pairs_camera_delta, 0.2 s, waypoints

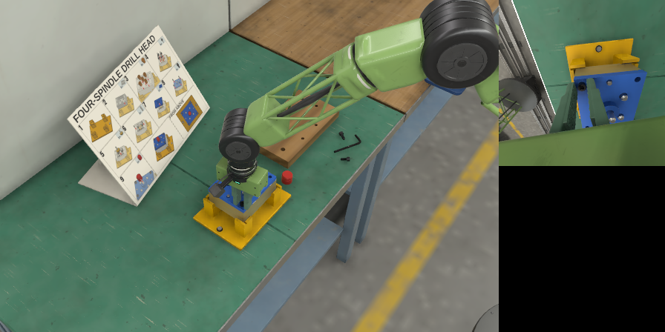R -17 95 1368, 0 66 75, -87 -37 32, 18. Base. Camera 1202, 0 -66 -75

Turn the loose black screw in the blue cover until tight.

position x=+0 y=+0 z=+0 rotation rx=+0.0 ry=-4.9 rz=-5.7 grip=-18 | base forward=+0 left=+1 turn_left=+0.0
